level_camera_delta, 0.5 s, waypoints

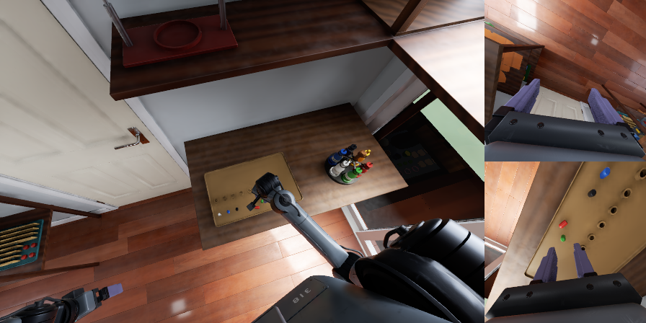R 93 817 187, 1 100 1, -86 0 52, 34. L -447 691 -168, 0 100 0, -85 0 -52, 94. Base. Head -31 66. Camera 943, 0 91 41, 100 0 0

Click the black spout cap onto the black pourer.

R395548468499481501500 L500500500 B500500500 E501500
